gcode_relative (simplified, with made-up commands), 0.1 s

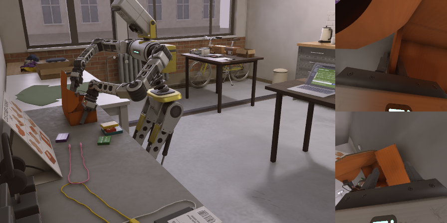R 491 -166 111, 39 49 -78, -21 -77 -60, 70. L 504 125 20, 46 3 -88, -1 -100 -5, 20. Base. Camera 771 1696 563, -43 -85 -31, -89 46 -2

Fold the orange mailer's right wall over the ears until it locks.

T1 G91 G1 X4.1 Y-4.7 Z-2.3 A0.6 B-2.6 C2.8 S70.0
